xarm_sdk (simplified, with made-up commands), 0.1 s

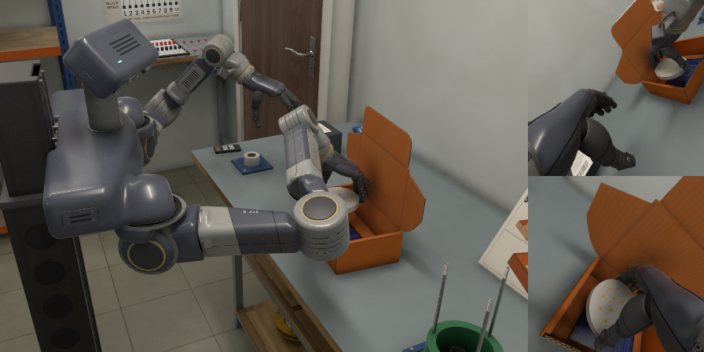R 539 -29 93, 0 0 -100, 100 -1 0, 94, tips 15 -11 123, 21 98 125, 4 99 125, -13 95 121, -28 92 108. L 468 222 202, 19 -11 -98, -85 49 -22, 85, tips 15 3 124, 21 -97 125, 4 -97 125, -13 -97 122, -28 -98 106. Base. Camera 29 -1005 727, 28 84 -47, 95 -31 0
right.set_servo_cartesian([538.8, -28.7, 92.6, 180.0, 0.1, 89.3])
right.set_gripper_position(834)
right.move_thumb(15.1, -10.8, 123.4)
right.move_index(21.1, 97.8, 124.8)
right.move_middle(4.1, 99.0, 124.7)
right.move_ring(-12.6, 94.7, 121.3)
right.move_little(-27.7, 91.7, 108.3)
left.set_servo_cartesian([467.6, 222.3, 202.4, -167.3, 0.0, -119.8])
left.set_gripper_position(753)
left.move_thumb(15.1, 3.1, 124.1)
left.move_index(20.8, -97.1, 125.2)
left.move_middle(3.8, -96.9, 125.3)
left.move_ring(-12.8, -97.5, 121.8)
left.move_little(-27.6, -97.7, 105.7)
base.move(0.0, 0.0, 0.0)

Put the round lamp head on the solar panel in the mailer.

right.set_servo_cartesian([538.7, -29.0, 57.9, 179.9, 0.0, 89.4])
right.set_gripper_position(702)
right.move_thumb(14.9, 13.5, 127.5)
right.move_index(20.9, 84.5, 126.4)
right.move_middle(3.8, 89.6, 125.0)
right.move_ring(-12.4, 91.3, 121.5)
left.set_servo_cartesian([467.8, 222.3, 202.3, -167.3, 0.0, -119.8])
left.set_gripper_position(756)
left.move_thumb(15.4, 3.6, 124.7)
left.move_index(20.8, -97.2, 125.2)
left.move_middle(3.8, -97.3, 125.2)
left.move_ring(-12.8, -97.7, 121.7)
left.move_little(-27.5, -97.8, 105.7)
